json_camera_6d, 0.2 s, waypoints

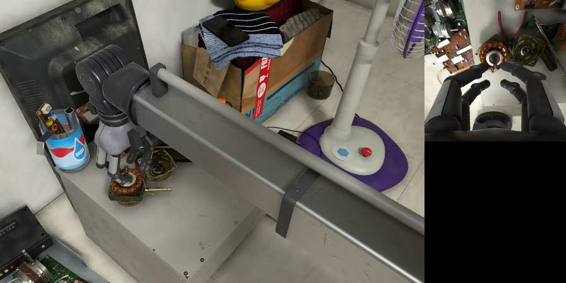R -172 55 834, 0 67 74, 66 -56 51, 19, tips 18 -18 146, 18 17 146, -18 17 146, -18 -18 146. Camera 758, 0 -68 -73
{"arm": {"position": [-0.172, 0.055, 0.834], "rotation": [-0.751, -0.489, 0.443, 0.660, -0.556, 0.505], "gripper": 0.019, "thumb": [0.018, -0.018, 0.146], "index": [0.018, 0.017, 0.146], "middle": [-0.018, 0.017, 0.146], "ring": [-0.018, -0.018, 0.146]}}

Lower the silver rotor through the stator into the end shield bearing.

{"arm": {"position": [-0.168, 0.056, 0.832], "rotation": [-0.756, -0.481, 0.443, 0.654, -0.556, 0.513], "gripper": 0.021, "thumb": [0.018, -0.018, 0.147], "index": [0.018, 0.019, 0.147], "middle": [-0.018, 0.018, 0.147], "ring": [-0.018, -0.019, 0.147]}}
